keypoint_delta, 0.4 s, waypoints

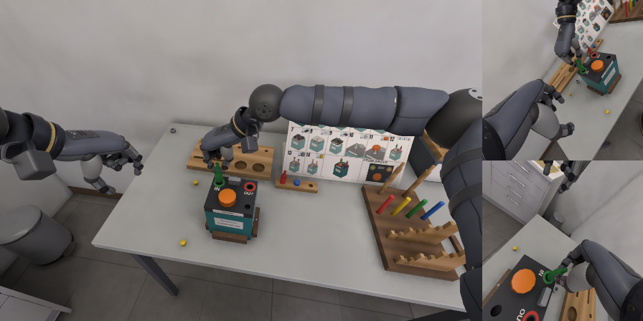R -61 407 369, -4 100 -1, -98 -3 18, 1, tips 15 35 125, 16 58 126, 7 45 63, -10 42 56, -22 42 51. L -236 329 267, 0 100 0, -57 0 -82, 28, tips 15 -17 124, 15 -77 125, 7 -44 74, -10 -40 66, -21 -39 59. Base. Head -6 46. Camera 621, 0 72 70, 100 0 0

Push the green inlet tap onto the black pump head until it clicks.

R500511500495499501504500499t501515495i502485495m500499500r500500500l501500500 L501500500502500504496500497t500500500m500499499r500499499l500500500 B500500500 E499500
